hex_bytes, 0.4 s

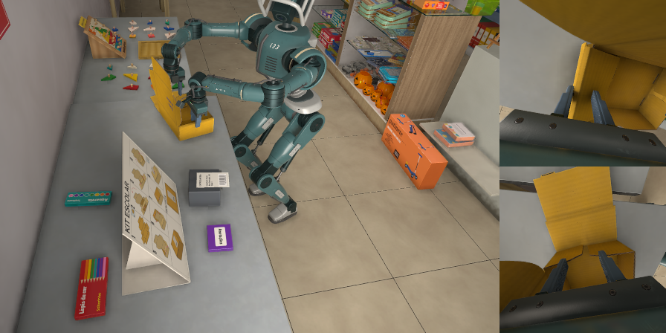R -300 887 1517, -1 100 -1, 85 1 52, 58. L -172 894 1314, -10 98 15, -50 -18 85, 34. Base. Camera 972, 4 65 76, 100 -7 0

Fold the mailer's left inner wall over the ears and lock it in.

80080080080080080074F8008147FB800800800B51800800800
